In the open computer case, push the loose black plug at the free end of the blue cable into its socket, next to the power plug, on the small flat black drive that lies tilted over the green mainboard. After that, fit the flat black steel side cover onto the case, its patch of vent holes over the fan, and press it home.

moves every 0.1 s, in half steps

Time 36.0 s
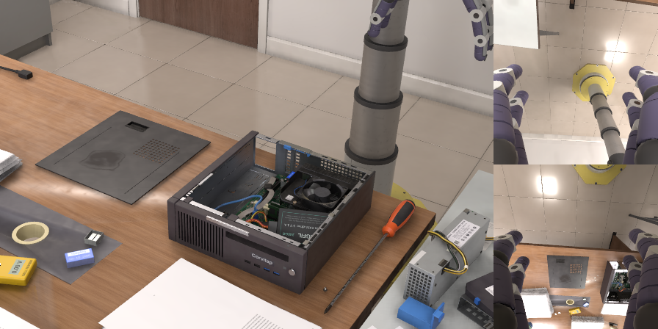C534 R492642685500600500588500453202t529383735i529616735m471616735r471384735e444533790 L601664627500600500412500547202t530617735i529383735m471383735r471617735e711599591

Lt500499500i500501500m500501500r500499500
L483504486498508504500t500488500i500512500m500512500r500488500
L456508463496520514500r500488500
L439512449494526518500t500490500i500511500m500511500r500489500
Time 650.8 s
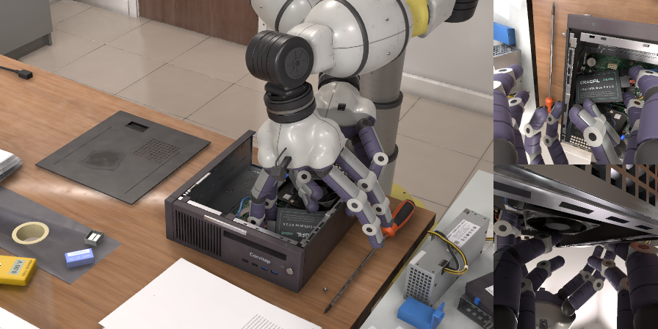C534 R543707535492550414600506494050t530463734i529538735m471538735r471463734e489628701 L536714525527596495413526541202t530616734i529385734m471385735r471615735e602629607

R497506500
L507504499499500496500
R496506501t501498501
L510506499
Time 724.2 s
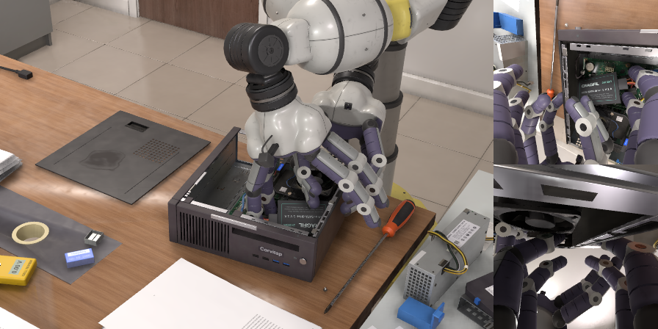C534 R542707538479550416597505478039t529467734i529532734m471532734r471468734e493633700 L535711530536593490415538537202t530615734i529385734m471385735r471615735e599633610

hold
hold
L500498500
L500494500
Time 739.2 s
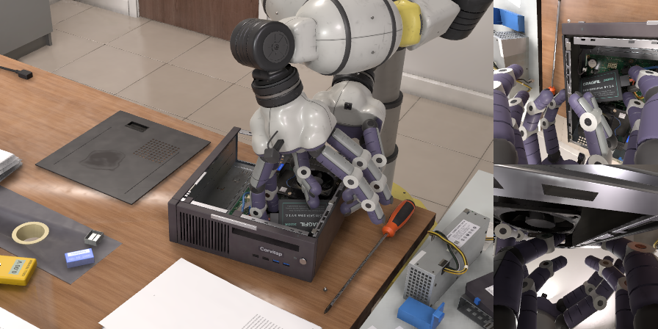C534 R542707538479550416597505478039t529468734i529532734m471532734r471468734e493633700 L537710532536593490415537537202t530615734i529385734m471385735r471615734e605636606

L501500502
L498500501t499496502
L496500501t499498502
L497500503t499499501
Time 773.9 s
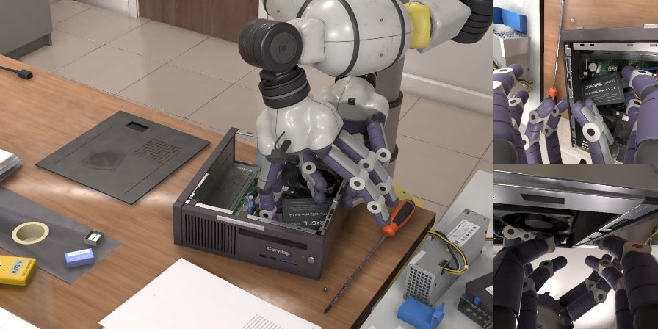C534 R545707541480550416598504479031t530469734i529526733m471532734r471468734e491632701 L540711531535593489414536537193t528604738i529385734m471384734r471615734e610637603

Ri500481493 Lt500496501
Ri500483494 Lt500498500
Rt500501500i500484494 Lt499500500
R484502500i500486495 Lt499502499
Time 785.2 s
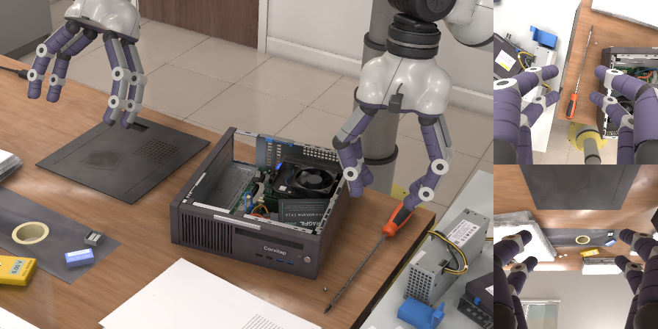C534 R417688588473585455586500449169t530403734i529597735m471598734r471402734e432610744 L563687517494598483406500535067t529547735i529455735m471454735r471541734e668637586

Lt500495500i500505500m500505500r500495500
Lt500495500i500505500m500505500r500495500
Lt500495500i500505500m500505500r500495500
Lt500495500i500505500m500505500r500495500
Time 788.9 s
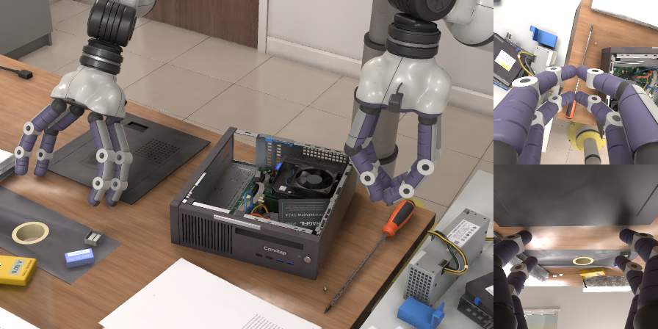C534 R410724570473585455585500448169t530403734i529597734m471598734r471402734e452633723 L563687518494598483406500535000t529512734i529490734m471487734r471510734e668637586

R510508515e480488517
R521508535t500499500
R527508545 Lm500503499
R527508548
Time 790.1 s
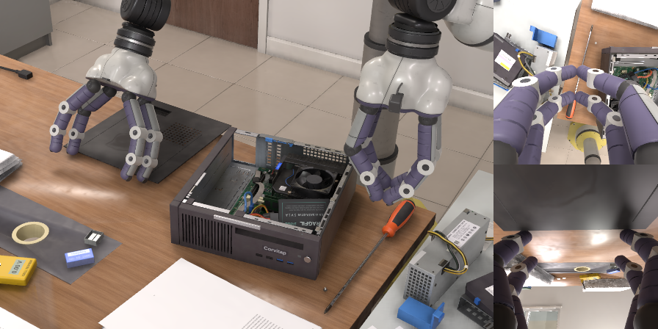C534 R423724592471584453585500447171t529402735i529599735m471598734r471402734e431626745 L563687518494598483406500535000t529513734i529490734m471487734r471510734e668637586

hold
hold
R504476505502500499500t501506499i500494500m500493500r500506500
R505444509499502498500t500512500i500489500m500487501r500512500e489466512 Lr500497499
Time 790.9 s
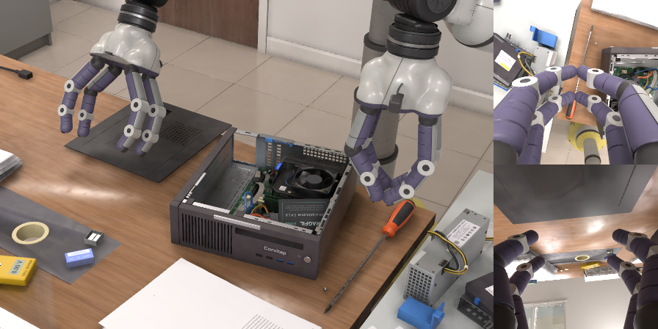C534 R426711597474581447582490444140t530416735i529582735m471579734r471421734e424620755 L563687517494598483406500535000t529512734i529490734m471487734r471510734e668638586

R523480540474510485500t500506500i500488500m500487500r500512500 Lt500498499
R526488544472512485500t500509500i500488500m500488500r500512500
R524494548470512483500t500510500i500488500m500488500r500512500
R528494547470512483500t500510500i500488500m500488500r500512500
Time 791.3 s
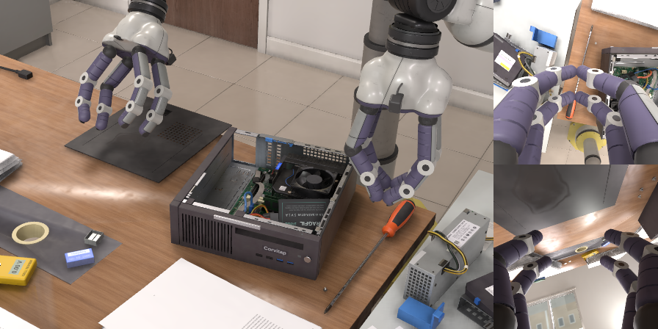C534 R431707605475573436575473440119t530424735i529568734m471565734r471434734e416626771 L563687518494598483406500535000t529512734i529490734m471487734r471510734e668638586

R527494548470512483500t500509500i500488500m500488500r500512500
R527494545470514483500t500511500i500488500m500488500r500512500e482558578
R527494545470514483500t500512500i500488500m500488500r500512500e488560573
R527494545469512484500t500512500i500488500m500488500r500512500e492566575
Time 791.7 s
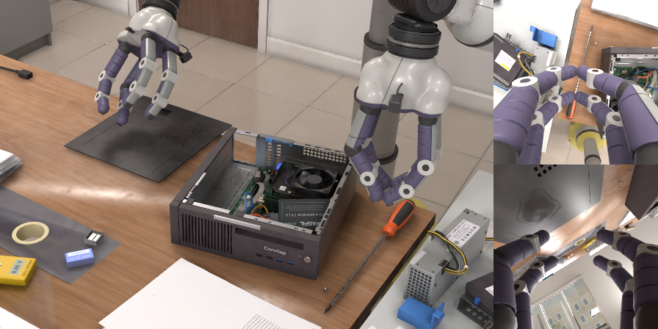C534 R438704615476559423563449441086t530440734i529551735m471549734r471451734e412638787 L563687518494598483406500535000t529512734i529490734m471487734r471510734e668637586

R527498548469512484500t500512500i500488500m500489500r500511500e497576575
R527496548466514484500t500512500i500495500m500495500r500505500e503580573
R529492544467514486500t500512500i500495500m500497500r500504500e510580562
R529494544469514484500t500501500i500499500m500499500r500501500e516584560
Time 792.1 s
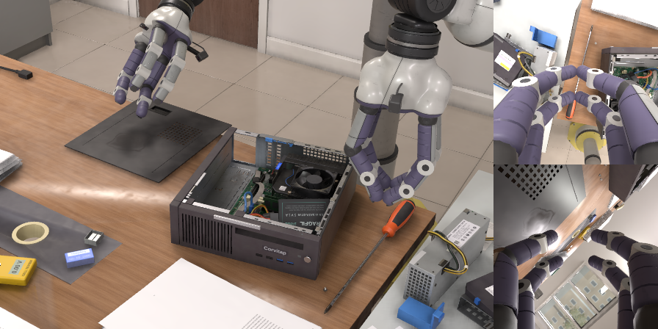C534 R444702625474543414549429449060t530455735i529541734m471539734r471460734e412653802 L563687518494598483406500535000t529512734i529490734m471487734r471510734e668637586

R526494544469514484500t500510497i500481495m500482495r500519495e521582556
R527496545467514486500t500505500i500497500m500499500r500501500e525582552
R529494544467514488500t500503501e530580545
R529496544467516486500t500500501i500501501m500502501r500498501e535582541
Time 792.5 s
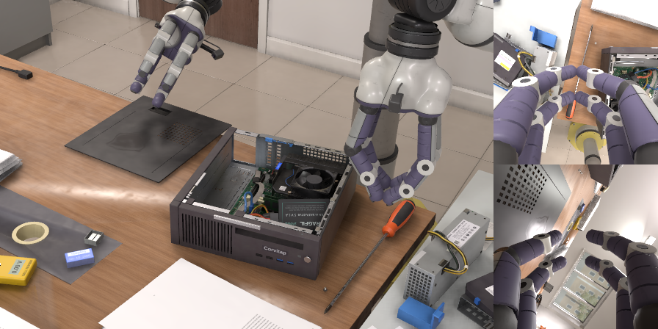C534 R449700634469528409535415462048t530461734i529535734m471534734r471466734e417669813 L563687518494598483406500535000t529512734i529490734m471487734r471510734e668637586

R527494542467516486500t500501500i500503501m500503501r500497501e538582536
R527496542467516486500e540580532
R529496544467516486500
R529494544467516486500
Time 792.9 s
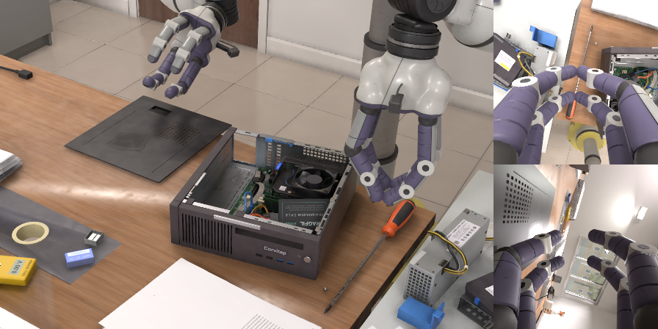C534 R455698644461511409521404479049t530462734i529537735m471537734r471463734e424685820 L563687518494598483406500535000t529512734i529490734m471487734r471510734e668637586

R530496542468516487500r500499500
R532502544470516489500e550570516
R530510545474514491500e545560517
R533520548477512491500e545556520
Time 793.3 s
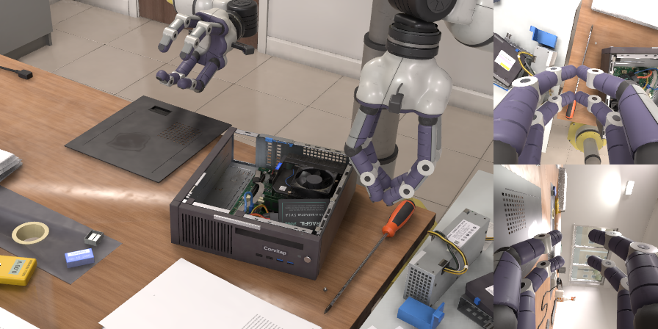C534 R461697654453498412510400498049t530462734i529537735m471537735r471462735e434698825 L563687518494598483406500535000t529512734i529490734m471487734r471510734e668637586

R534532553484510493500
R534540553488508495500
R532550551
R530560548494502499500e527524532
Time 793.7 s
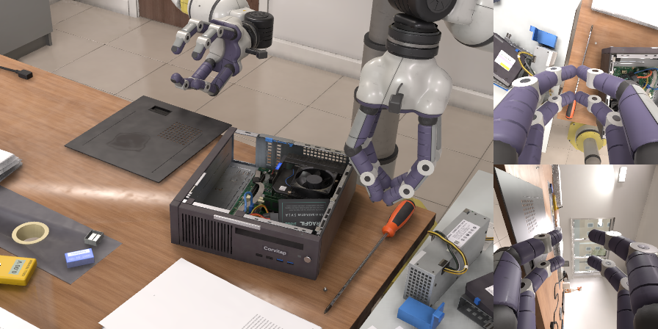C534 R468704665448492415505400506049t530462734i529537735m471537735r471462735e442707832 L563687518494598483406500535000t529512734i529490734m471487734r471510734e668637586

R527568542e523518528
R521566532498502501500e524518522
R514566520e522518513
R506562510e516514507
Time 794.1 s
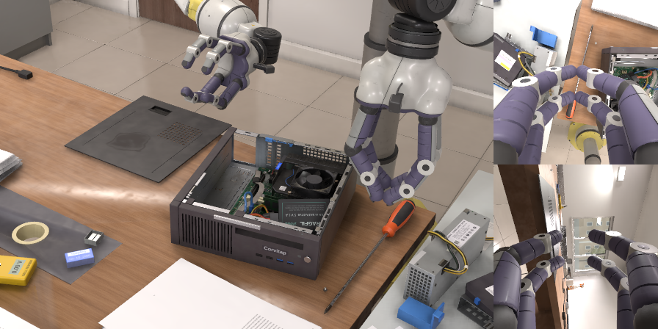C534 R473718673448490415505401509049t530462734i529537735m471537735r471462735e446710837 L563687518494598483406500535000t529512734i529490734m471487734r471510734e668637586

R497560500e511512501
R492554491e510510494
R488540479e505508488
R485528476e502504483
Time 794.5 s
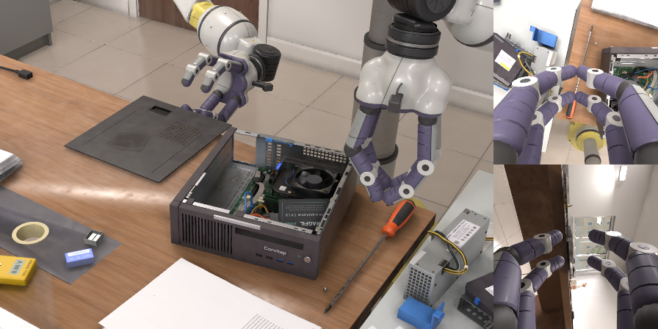C534 R472729672448489416506401509049t530462734i529537735m471537735r471462735e449713835 L563687518494598483406500535000t529512734i529490734m471487734r471510734e668637586

R489514483
hold
R500498500
hold
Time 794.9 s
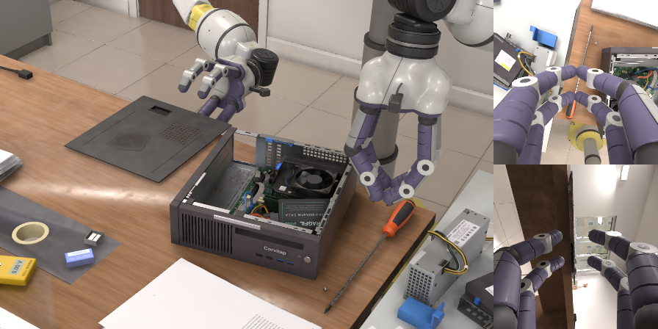C534 R470732669447490416505400508049t530462734i529537735m471537735r471462735e449713834 L563687518494598483406500535000t529512734i529490734m471487734r471510734e668637586

R497498497t500505500i500495500m500495500r500506500
R491498486t500510500r500510500
R483500473t500504500i500495500m500495500r500505500
R479500465t500504500i500495500m500495500r500505500
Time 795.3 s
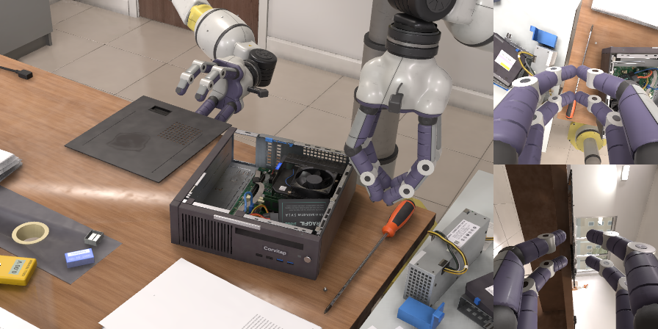C534 R468731666447490416505400508037t530470734i529533735m471533735r471470735e449713832 L563687518494598483406500535000t529512734i529490734m471487734r471510734e668637586

R479500465t500499500i500499500m500499500r500501500
R482500469t500507498i500490497m500490497r500511497
R480500470t500502500i500497500m500497500r500501500e492494478
R486500480t500508498i500487496m500487496r500512496
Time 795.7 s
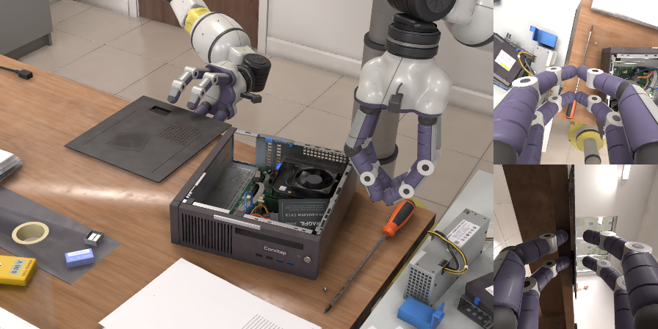C534 R464731658447490416505401508026t530474733i529525733m471525733r471476733e448713827 L563687518494598483406500535000t529512734i529490734m471487734r471510734e668637586

Rt500498501i500502501m500502501r500497501
Rr500494502
Rt500500502i500500503m500501503r500499503
Ri500497501m500498501r500500502
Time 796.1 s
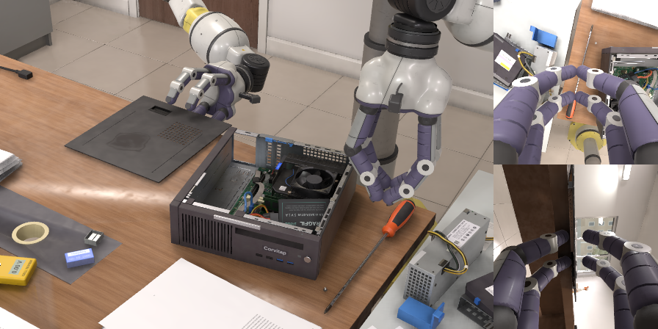C534 R464731658447491416505400508025t529475734i529526734m471526734r471478733e448713827 L563687518494598483406500535000t529512734i529490734m471487734r471510734e668637586

Rt500503501i500495500m500496500r500501502
Rt500504500i500494500m500495500r500503501
Rt500504500m500495500
Rt500504500i500495500m500495500r500503501
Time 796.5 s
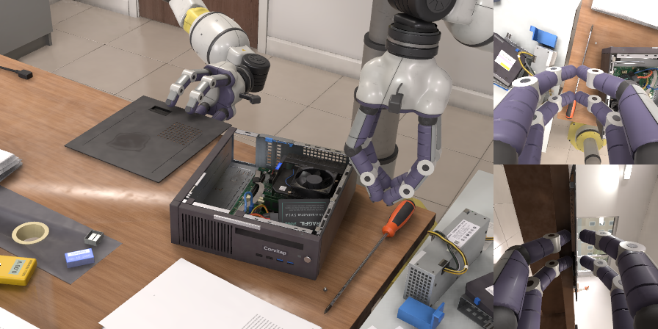C534 R464732658447491416505400507013t529480734i529519735m471520735r471481734e448713827 L563687518494598483406500535000t529512734i529490734m471487734r471510734e668637586

Rt500504501i500494500m500495500r500504501
Rt500504501i500494500m500495500r500499501
Rt500505500i500494500m500495500r500498500
Rt500506500i500495500m500495500
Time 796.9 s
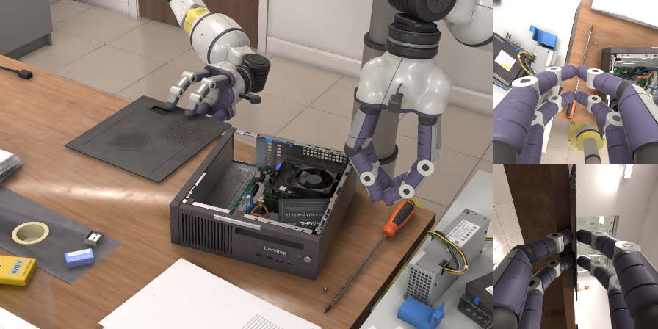C534 R464732658447491416505400507003t529485735i529513735m471515735r471482734e448713827 L563687518494598483406500535000t529512734i529490734m471487734r471510734e668637586

Rt500506500i500499500m500495500
Rt500510495i500484492m500486493r500515494
Rt500521489i500468483m500471484r500531486
Rt500529483i500457474m500460476r500541479
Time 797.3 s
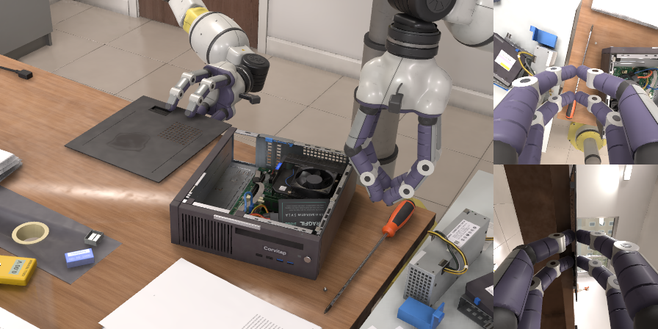C534 R463732658447491415505400507000t529488734i529510734m471510733r471484733e448713827 L563687517494598483406500535000t529512734i529490734m471487734r471510734e668637586

Ri500459475m500462477
R499494498r500539480
R499482498i500459476r500538480
R499468498m500462478
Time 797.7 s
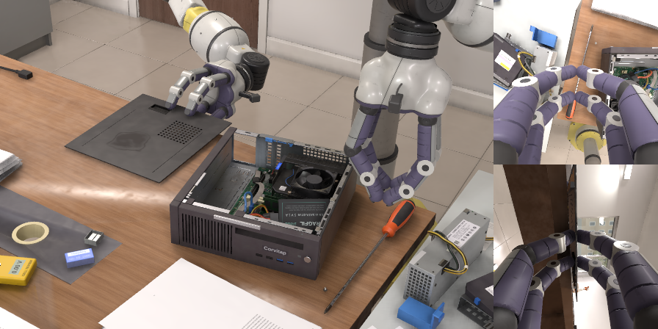C534 R463730658447491416505400507000t529489734i529510734m471510733r471485733e448713827 L563687518494598483406500535000t529512734i529490734m471487734r471510734e668637586

R502456499
R502452499e486488499
R500444500e485486497
R500444500e486486499
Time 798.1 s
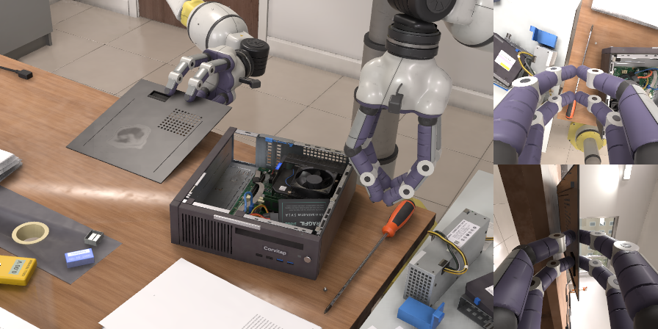C534 R463719657447493415504400506000t529489734i529510734m471511734r471485732e445710827 L563687517494598483406500535000t529512734i529490734m471487734r471510734e668637586

R500440500495500504500e487488497
R500438500e487488497
R500434500t500527485i500458475m500460476e486488496
R500432500e486486493
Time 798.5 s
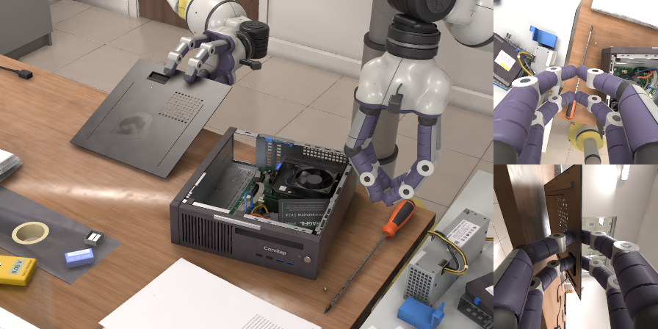C534 R463706658447493415504400506000t529489733i529511735m471512735r471485732e441707826 L563687517494598483406500535000t529512734i529490734m471487734r471510734e668637586

R500432500m500458474r500537481
R499432498
R499434498t500527486i500457474
R502438499e487488487
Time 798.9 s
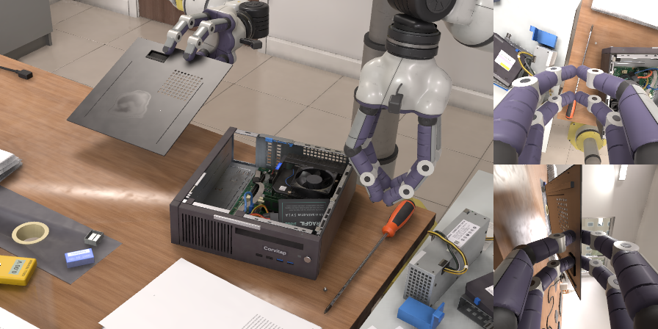C534 R463692658447493415504400506000t529489733i529511735m471512735r471485732e439704824 L563687517494598483406500535000t529512734i529490734m471487734r471510734e668637586

R502460499e488490492
Re499500498
R497498500
hold
